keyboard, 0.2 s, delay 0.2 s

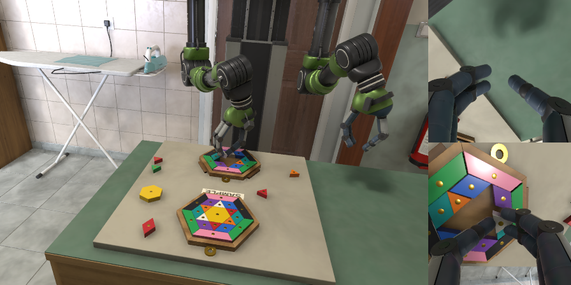R 53 410 760, -32 94 -13, -88 -35 -33, 7, tips 0 -14 146, 12 10 147, -12 11 147. L 405 329 689, 0 100 0, 72 1 -70, 21, tips 0 20 145, 12 -19 147, -12 -18 147. Base. Camera 1307, 2 45 89, 100 -5 0

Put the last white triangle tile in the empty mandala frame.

R> a1 f6 x7
